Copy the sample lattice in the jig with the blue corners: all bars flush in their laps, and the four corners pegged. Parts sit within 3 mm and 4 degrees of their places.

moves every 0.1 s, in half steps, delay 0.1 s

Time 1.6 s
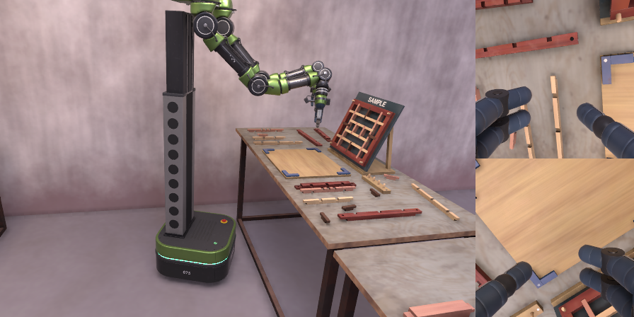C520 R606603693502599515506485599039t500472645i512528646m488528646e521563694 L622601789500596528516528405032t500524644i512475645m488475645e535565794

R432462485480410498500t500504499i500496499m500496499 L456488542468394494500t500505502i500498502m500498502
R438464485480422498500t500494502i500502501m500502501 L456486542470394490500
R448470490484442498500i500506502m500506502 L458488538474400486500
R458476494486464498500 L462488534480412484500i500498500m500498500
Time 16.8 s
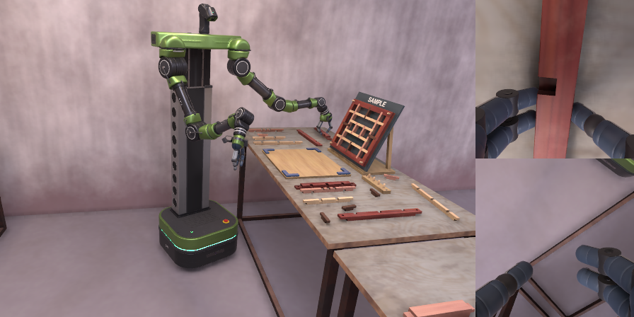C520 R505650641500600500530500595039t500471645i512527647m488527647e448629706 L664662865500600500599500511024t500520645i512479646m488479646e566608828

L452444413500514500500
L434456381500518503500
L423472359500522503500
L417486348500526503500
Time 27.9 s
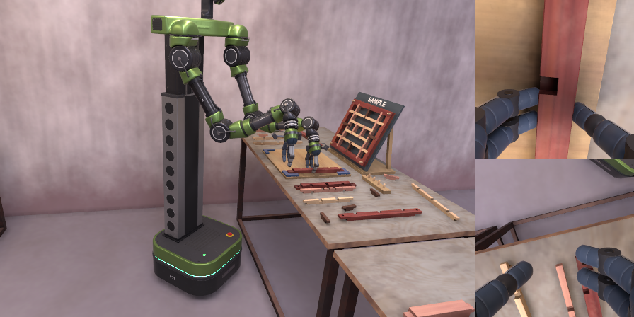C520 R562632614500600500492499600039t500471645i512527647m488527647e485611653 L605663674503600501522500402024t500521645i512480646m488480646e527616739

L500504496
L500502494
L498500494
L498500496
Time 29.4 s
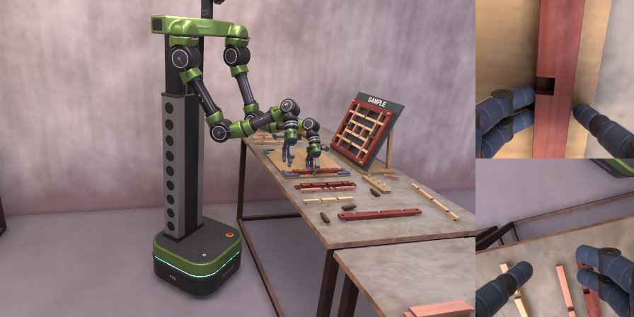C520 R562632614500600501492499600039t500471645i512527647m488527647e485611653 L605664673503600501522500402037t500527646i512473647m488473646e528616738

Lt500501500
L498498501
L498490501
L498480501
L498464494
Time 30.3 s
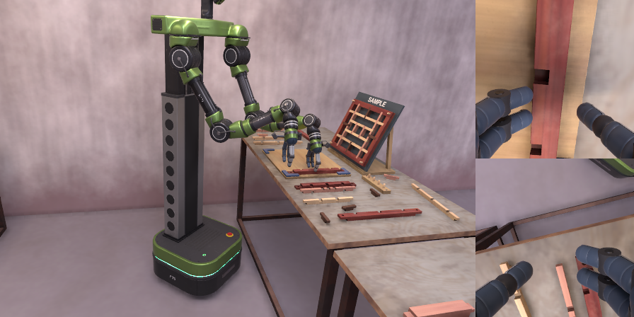C520 R562631614500600500492500600039t500471645i512527647m488527647e485611653 L606657669503600501522500403039t500529646i512472647m488473646e531613734

L513474356499500503500
L513486356499500503500
L509492372497500503500
L506496411
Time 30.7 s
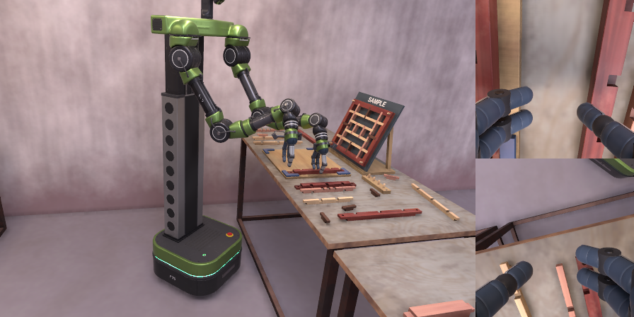C520 R562632614500600500492499600039t500471645i512527647m488527647e485611653 L608653646500600501522501402039t500529646i512472647m488473646e541603719

L502496447498498501500
L501496476
hold
hold
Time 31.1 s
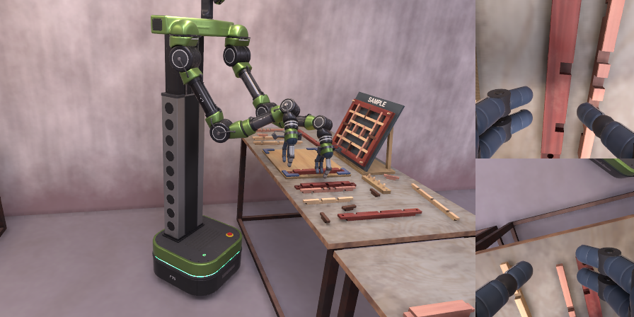C520 R562632614500600501492499600039t500471645i512527647m488527647e484611653 L609653637499600501523501403039t500529646i512472647m488473646e543598714

hold
hold
L499508503
L499518503
L502532504499500498500
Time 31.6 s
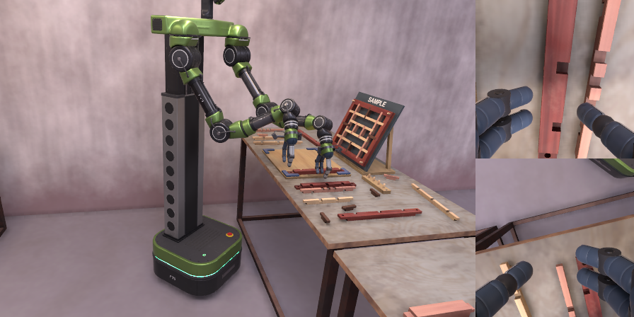C520 R562632614500600501492499600039t500471645i512527647m488527647e484611653 L609653636500600500523500403039t500529646i512472647m488473646e543598714

L503540503
L503544503
L501546502
L498542501
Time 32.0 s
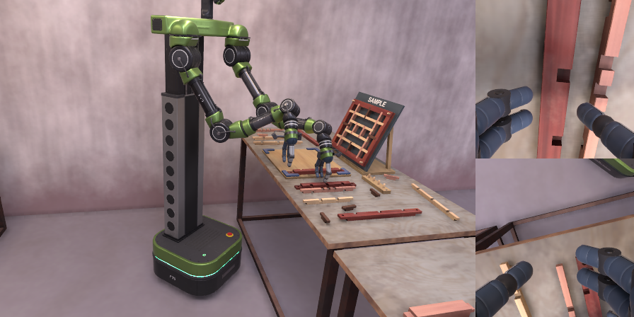C520 R562632614500600501492499600039t500471645i512527647m488527647e484611653 L610660636500600500523500403039t500529646i512472647m488473646e543598714

L498538501
L498528501
L499518503
L499508503
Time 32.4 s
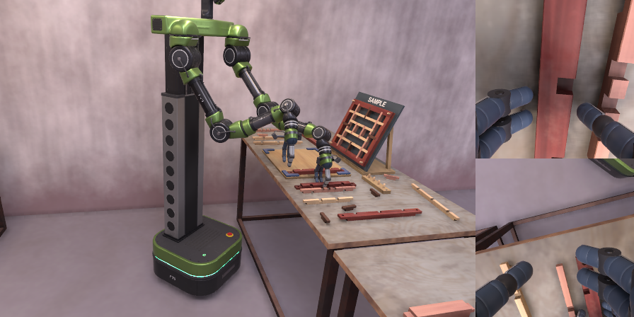C520 R562632614500600501492499600039t500471645i512527647m488527647e484611653 L610667636500600500523500403039t500529646i512472647m488473646e544597713

hold
hold
hold
Lt500495500i500505500m500505500
hold
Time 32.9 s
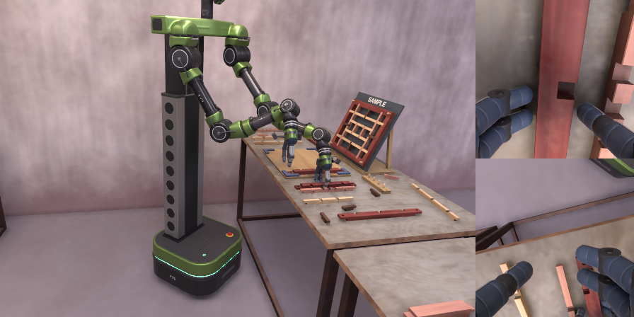C520 R562632614500600501492499600039t500471645i512527647m488527647e484611653 L610667637500600500523500403038t500528646i512473647m488474646e544597713

Lt500495500i500505500
Lt500495500i500505500m500505500
Lt500495500i500505500
Lt500499500i500502500m500499500
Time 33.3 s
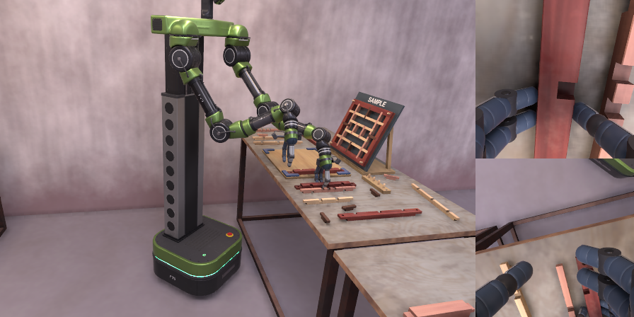C520 R562632614500600501492499600039t500471645i512527647m488527647e484611653 L610667637500600500523500403028t500523646i512478647m488478647e544597713

Lt500492497i500506498m500505498
Lt500484494i500512496m500512496
Lt500479491i500517494m500517494
hold
L496492502t500480492i500517494
L496484502m500517494
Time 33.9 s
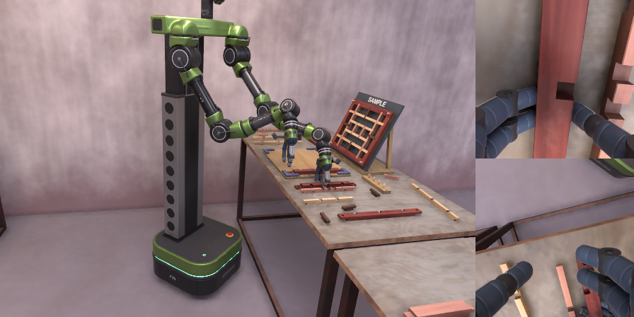C520 R562632614500600501492499600039t500471645i512527647m488527647e484611653 L610667637500600500523500403024t500520645i512479647m488479646e544597713

L497468503500502500500
L496452510
L494440531500504500500
L486436560500506500500
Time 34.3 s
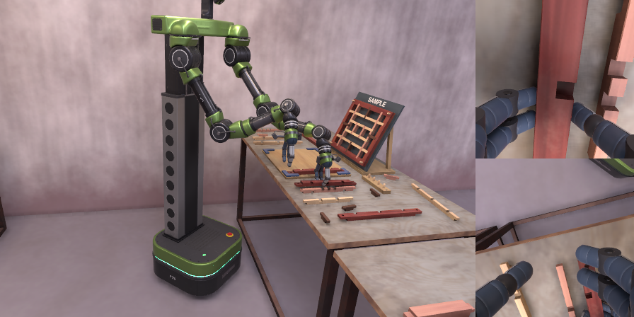C520 R562632614500600501492499600039t500471645i512527647m488527647e484611653 L610662637500600500522500402024t500520645i512479647m488479646e543599715

L480442597500508500500
L473458631502510499500
L468474655502512499500
L467486668502512499500
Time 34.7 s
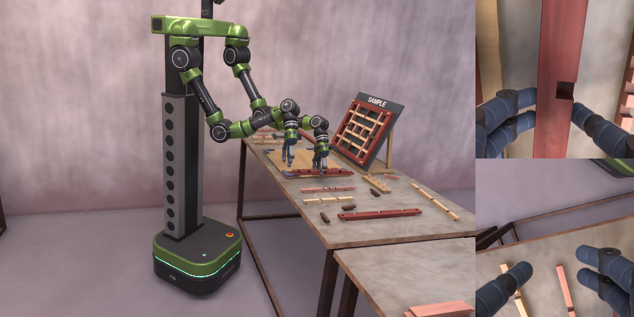C520 R562632614500600501492499600039t500471645i512527647m488527647e484611653 L606654653501600500518500402024t500520645i512479647m488479646e535610728

L466494673503512501500
L465498673503510501500
L464500672503508501500
L464500672
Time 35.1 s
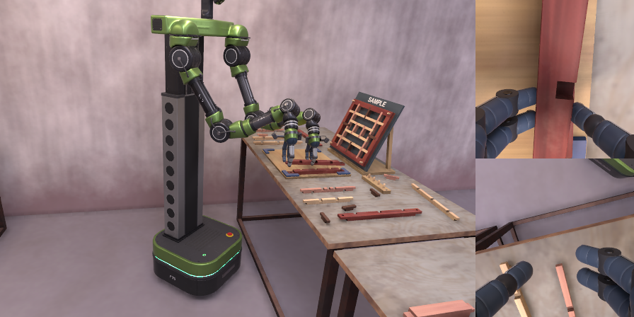C520 R562632614500600501492499600039t500471645i512527647m488527647e485611653 L601652682501600500511500401024t500520645i512479647m488479646e524618744

L464500672
L465500673504500500500
L465500673504496500500
L465498673504494500500
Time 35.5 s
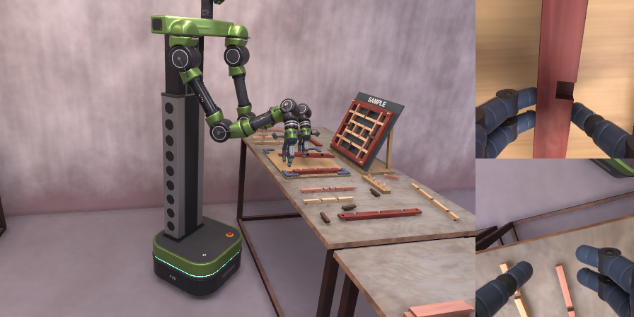C520 R562632614500600501492499600039t500471645i512527647m488527647e485611653 L595653711502600501510500401024t500520645i512479647m488479646e512623755

L466500671503490501500
L466504671502488499500
L467514659502486499500
L469522643504486500500
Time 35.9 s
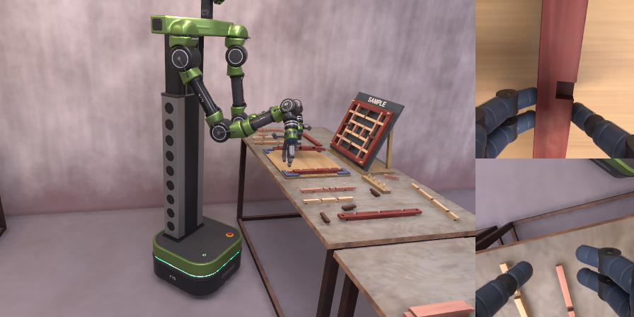C520 R562632614500600501492499600039t500471645i512527647m488527647e485611653 L590653739502600501516501401024t500520645i512479647m488479646e503624759

L475530610504488500500
L483532572t500481492i500518493
L490532539
L496526517
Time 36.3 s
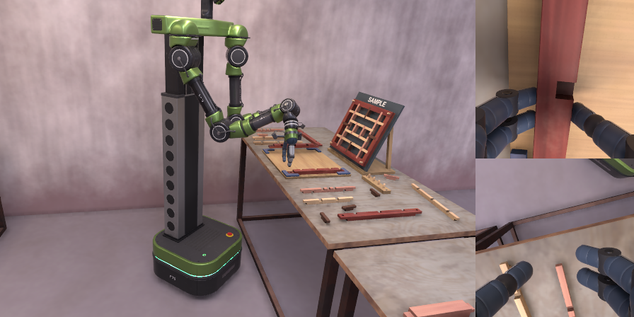C520 R562632615500600500492499600039t500471645i512527647m488527647e485610653 L586658757502600502522502402024t500520644i512479647m488479646e498624760

L499516507
hold
hold
hold
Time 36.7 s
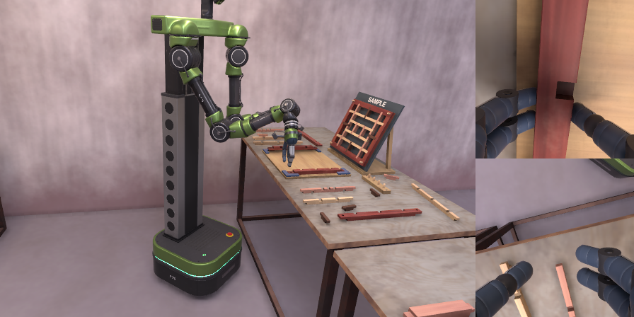C520 R562632614500600500492500600039t500471645i512527647m488527647e485610653 L586661758502600503522503402024t500520644i512479647m488479646e498624760

L497498499
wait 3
L499498498499498498500
hold
L499502498
L499506498
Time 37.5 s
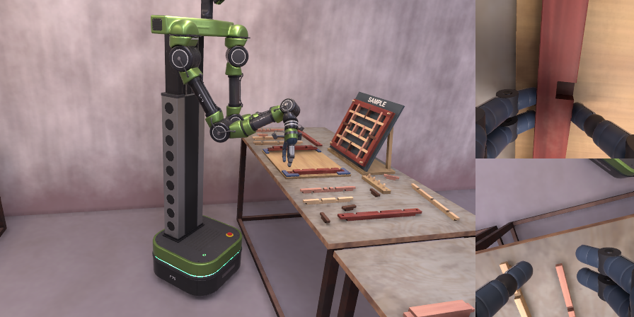C520 R562632614500600500492500600039t500471645i512527647m488527647e485610653 L586661758502600503523502403024t500520644i512479647m488479646e498624760

L497508499
L497508499
L493504499
L491502499t500482493
